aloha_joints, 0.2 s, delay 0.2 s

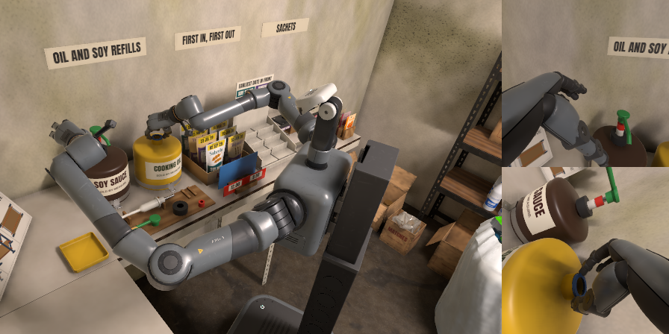R joints 95 56 -89 102 52 -54 36, 697 -64 207, 40 -32 -86, 75 65 11, 25, tips 16 16 124, 25 69 125, 6 45 64, -13 42 57. L joints 47 73 -17 79 -79 47 -157, 688 276 365, 37 -67 -65, -92 -17 -35, 96, tips 17 13 122, 29 -106 123, 6 -107 125, -18 -107 121. Torso joints 573. Base. Camera -117 908 957, 31 -76 -57, -89 -45 11
[0.824, 1.271, -0.303, 1.378, -1.387, 0.813, -2.748, 1.00, 0.017, 0.013, 0.122, 0.029, -0.106, 0.123, 0.006, -0.107, 0.125, -0.018, -0.107, 0.121, 1.666, 0.973, -1.548, 1.782, 0.913, -0.942, 0.622, 0.26, 0.016, 0.016, 0.124, 0.025, 0.069, 0.125, 0.006, 0.045, 0.064, -0.013, 0.042, 0.057, 0.573, 0.000, 0.000, 0.000]

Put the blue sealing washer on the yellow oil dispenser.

[0.824, 1.271, -0.302, 1.378, -1.387, 0.813, -2.747, 1.00, 0.017, 0.013, 0.122, 0.029, -0.106, 0.124, 0.006, -0.107, 0.125, -0.018, -0.107, 0.121, 1.666, 0.973, -1.548, 1.782, 0.913, -0.942, 0.622, 0.32, 0.016, 0.011, 0.124, 0.026, 0.072, 0.125, 0.006, 0.045, 0.064, -0.013, 0.042, 0.057, 0.573, 0.000, 0.000, 0.000]
